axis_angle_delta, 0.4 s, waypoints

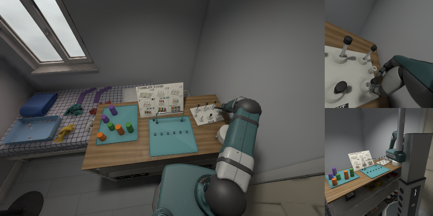R 723 -206 85, 0 1 -100, 95 -32 0, 15, tips 15 26 124, 16 69 125, 6 44 74. Base. Camera 13 188 959, 60 12 -79, 20 -98 0

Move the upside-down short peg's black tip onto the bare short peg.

position: 0.0 0.0 -0.4; rotation: -0.38 -0.74 0.56 0.2; gripper: 1.5; thumb: 0.0 0.0 0.0; index: 0.0 0.0 0.0; middle: 0.0 0.0 -0.1
base: 0.0 0.0 0.0
